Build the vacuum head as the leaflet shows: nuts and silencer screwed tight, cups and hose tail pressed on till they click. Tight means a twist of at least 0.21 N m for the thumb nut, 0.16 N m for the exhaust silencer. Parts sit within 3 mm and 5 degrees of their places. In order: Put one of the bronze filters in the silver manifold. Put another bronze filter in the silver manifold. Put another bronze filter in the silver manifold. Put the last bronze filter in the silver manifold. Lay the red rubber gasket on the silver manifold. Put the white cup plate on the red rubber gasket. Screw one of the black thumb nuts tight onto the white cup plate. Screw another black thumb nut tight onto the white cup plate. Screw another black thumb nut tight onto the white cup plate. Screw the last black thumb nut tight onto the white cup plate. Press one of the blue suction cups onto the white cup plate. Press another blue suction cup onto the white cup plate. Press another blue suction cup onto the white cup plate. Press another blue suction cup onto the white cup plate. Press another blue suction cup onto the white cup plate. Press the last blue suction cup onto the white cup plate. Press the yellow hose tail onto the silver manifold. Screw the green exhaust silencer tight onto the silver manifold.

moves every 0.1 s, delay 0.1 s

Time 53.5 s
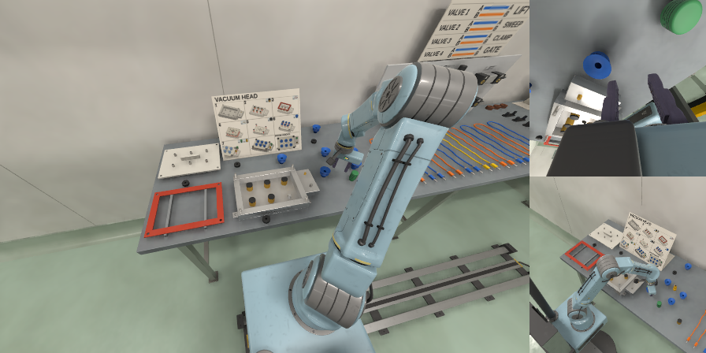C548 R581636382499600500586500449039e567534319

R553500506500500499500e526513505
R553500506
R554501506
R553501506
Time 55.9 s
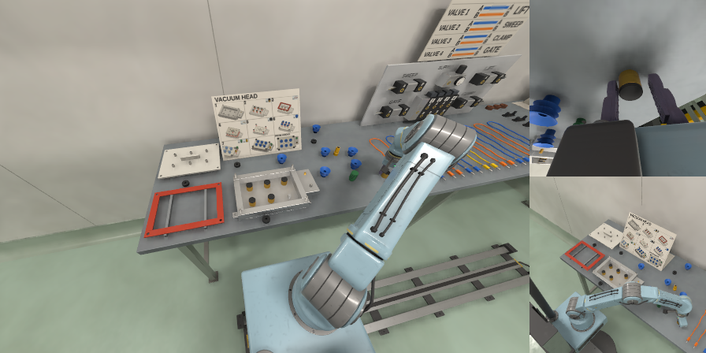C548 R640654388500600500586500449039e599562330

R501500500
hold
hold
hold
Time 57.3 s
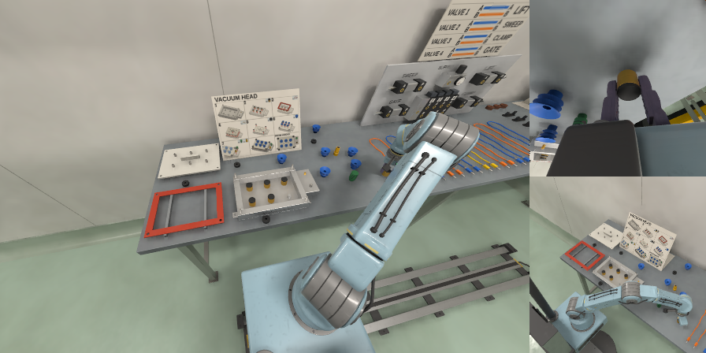C548 R639648387500600500586500449027e596557328

R462475490
R455484487
R452493487
R451496487
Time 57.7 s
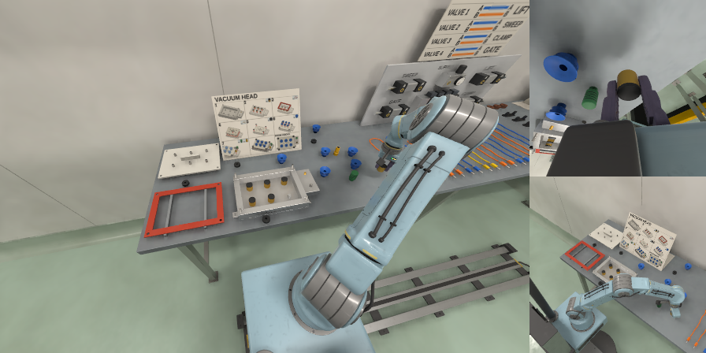C548 R622638383500600500586500449027e586544321

R450497486
R450497486
R450498486
R450498486
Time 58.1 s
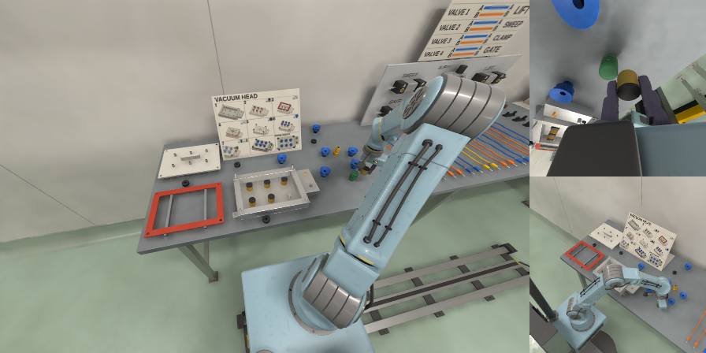C548 R599637377500600500586500448027e573535317

R451497487
R450497486
R451498486
R451498486
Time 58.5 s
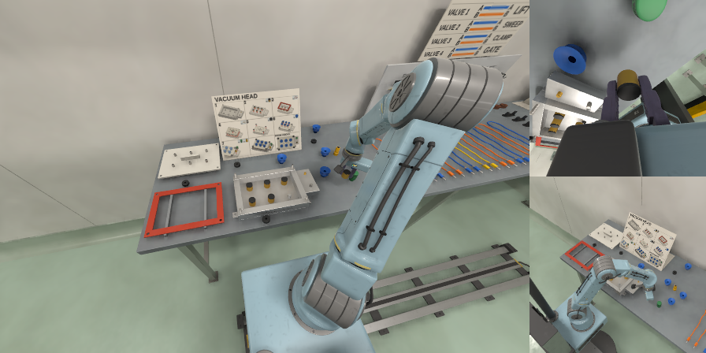C548 R580636371500600500586500449027e565530313

R451497487
R450497487e480492489
R450498486e481493490
R450498486e480493491
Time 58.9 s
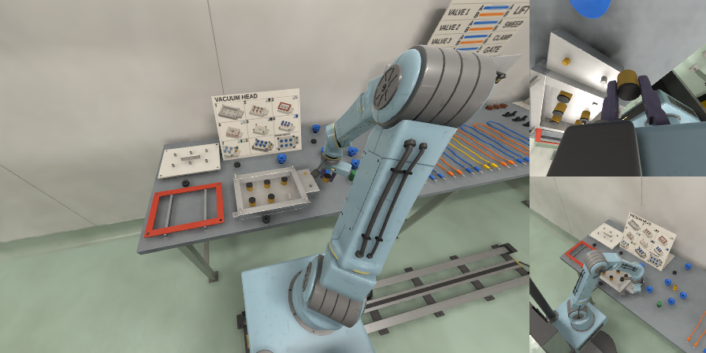C548 R559635365500600500586500448027e555526309

R449498486
R451500486
R454506487
R460511489500501500500
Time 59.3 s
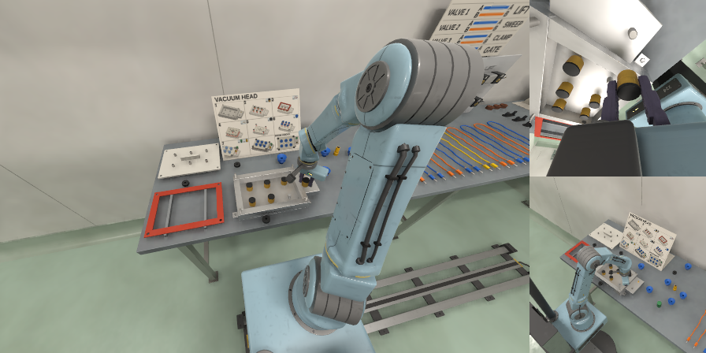C548 R534635358500600500586500448027e544524305

R475514494
R489515497
R498511499
R500505500
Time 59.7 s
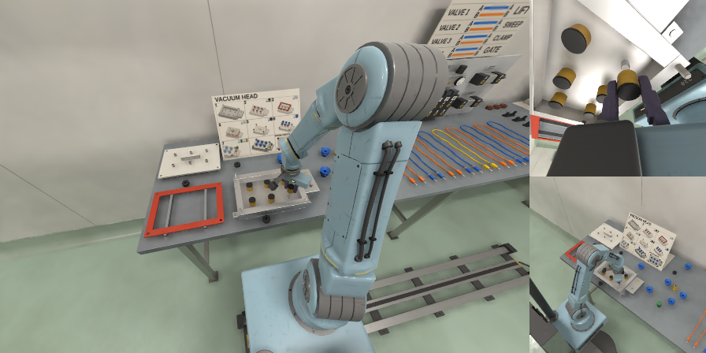C548 R525641356500600500585500448027e540525310

R500502500
hold
hold
hold
